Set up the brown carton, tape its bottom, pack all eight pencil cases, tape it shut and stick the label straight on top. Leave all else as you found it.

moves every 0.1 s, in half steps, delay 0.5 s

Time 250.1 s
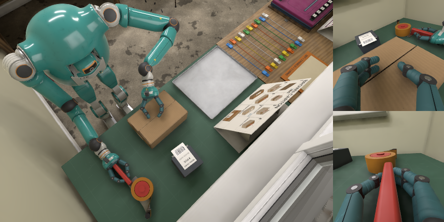C568 R442767267571509430430500429016t500483645i512516646m488517646e353764366 L478743342516550415402519493039t500529646i512472646m488472647e501711459

R501494498501498502500
R503462497511496511500 L500512500t500501501
R505428495522494520500 L500516500
R505416495526494526500 L502516501t500501501
R503420495528498528500 Lm500503499
R503426495528500528500
R505432495528500526500
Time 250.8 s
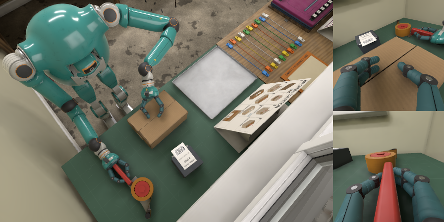C568 R442767267571510430430500429016t500483645i512516646m488517646e354763366 L478743342516550415402519492039t500529645i512472646m488472647e501711459

R505436495528500526500
R505440495530500529500
R505444497528500528500 Lt500502500
R505448497528500526500e537428429 Lt500503501
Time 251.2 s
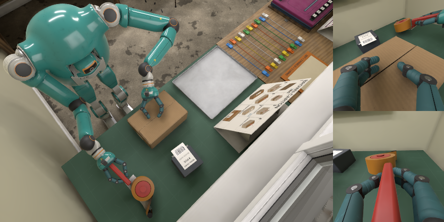C568 R443750266568538438432500426016t500483645i512516646m488517646e368758364 L477743342516549415402519493039t500528645i512472646m488472647e501712459

R503452497528500526500
R503454497528500528500
R505458497528500528500 Lm500504500
R505462497528500526500
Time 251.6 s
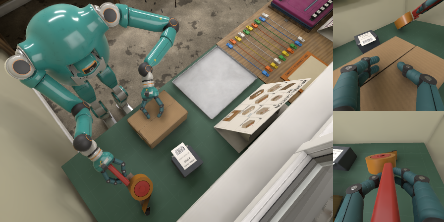C568 R443737265557564448432502427016t500483645i512516646m488517646e380746351 L477744342516549414402518493039t500528645i512472646m488472646e501712459

R501466502526500526500 Lt500503501
R501468511524498525500
R509462529516500517500e529436501
R517454546510500509500e557444550 Lt500504500
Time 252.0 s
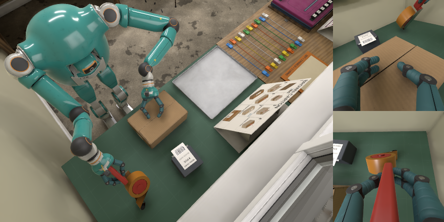C568 R444727265541583463431502427016t500483645i512516646m488517646e388729336 L477743342516549414402518493039t500528645i512472646m488472646e501712459

R523450562507500506500e577436584 Lm500503499
R525446577506500508500e573428598
R521452570504500507500e551438580
R511474538e522468541 Lt500503501
